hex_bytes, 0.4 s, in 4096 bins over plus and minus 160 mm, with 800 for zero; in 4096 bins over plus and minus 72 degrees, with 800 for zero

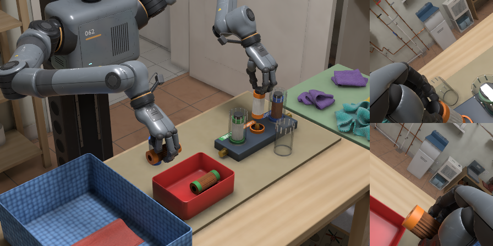R -61 942 1327, 0 100 -1, 65 -1 -76, 28, tips 17 24 123, 25 68 124, 6 68 124, -14 43 56. L 229 955 1695, 0 100 0, -68 0 73, 19, tips 16 -28 123, 25 -63 125, 6 -64 124, -14 -43 56. Base. Camera 1990, 0 54 84, 100 1 0

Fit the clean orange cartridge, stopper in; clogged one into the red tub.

8AB8088B6800800800DD57F77F37FF8008008008008008008008008007F57FF883800800800F48800800800800800800800800800800800800800800800
